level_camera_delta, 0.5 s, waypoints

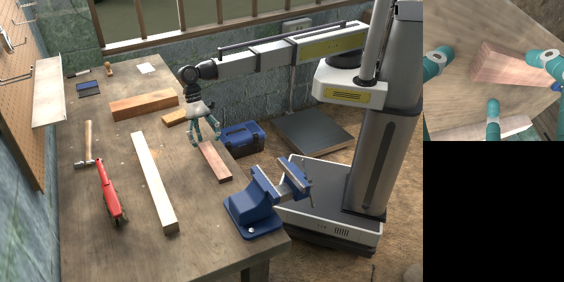R -80 768 1014, 18 88 -43, 33 -47 -82, 85, tips 0 -56 146, 41 24 147, -41 23 146. Camera 1688, -4 61 79, 100 7 0

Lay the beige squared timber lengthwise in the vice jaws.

R492416497449510470495t500507500i501501500m500500500
